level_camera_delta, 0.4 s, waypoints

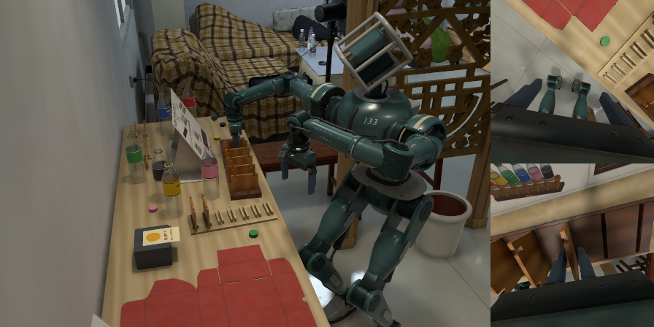R -79 898 1807, 0 100 1, -13 -1 99, 22. L 135 765 1256, 0 100 0, -61 0 79, 110. Base. Camera 971, -2 48 88, 100 4 0

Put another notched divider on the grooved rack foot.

R501447492500502500500 L500500500 B500500500
